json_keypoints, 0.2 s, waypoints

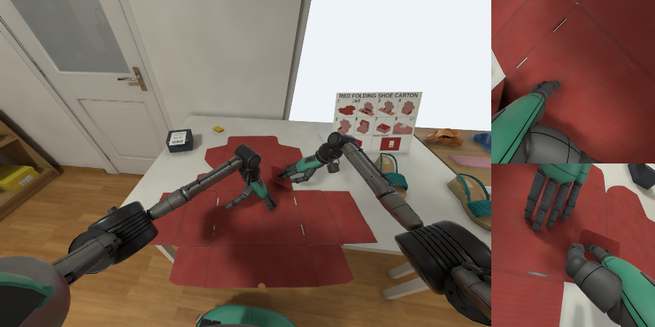R 573 -171 834, -6 -23 -97, 25 94 -24, 43, tips 55 91 68, 27 144 96, 4 155 99, -17 147 95, -39 125 83. L 467 57 819, -3 49 -87, -9 87 49, 96, tips 64 31 103, 27 -143 97, 6 -160 93, -18 -144 98, -39 -123 85. Base. Head 7 39. Camera 117 13 1356, 72 9 -69, 12 -99 -1
{"right": {"points": [581.1, -144.0, 950.6, 565.5, -201.0, 841.5, 581.1, -141.7, 826.6], "thumb": [55.4, 91.5, 68.1], "index": [27.4, 143.9, 96.4], "middle": [4.2, 155.2, 99.4], "ring": [-17.4, 146.9, 95.4], "little": [-39.2, 124.9, 83.0]}, "left": {"points": [470.4, -1.3, 923.8, 461.7, 107.5, 847.2, 472.4, 6.7, 790.8], "thumb": [64.0, 30.8, 103.2], "index": [26.7, -142.8, 97.3], "middle": [5.5, -160.1, 92.6], "ring": [-17.7, -144.3, 97.6], "little": [-38.7, -122.9, 84.7]}, "base": [0.0, 0.0, 0.000], "head": [0.124, 0.685]}

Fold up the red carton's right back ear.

{"right": {"points": [577.1, -210.7, 976.4, 565.0, -255.2, 861.3, 580.7, -195.2, 853.4], "thumb": [55.0, 91.3, 68.1], "index": [27.2, 143.5, 96.9], "middle": [4.2, 153.7, 101.9], "ring": [-17.7, 147.5, 94.5], "little": [-39.3, 125.1, 83.2]}, "left": {"points": [466.8, -4.5, 913.3, 458.4, 108.4, 842.9, 465.8, 10.6, 780.9], "thumb": [64.1, 30.8, 103.2], "index": [27.2, -142.7, 97.2], "middle": [11.5, -149.1, 105.6], "ring": [-17.8, -145.0, 97.1], "little": [-39.0, -123.5, 84.3]}, "base": [-0.1, 0.0, 0.001]}
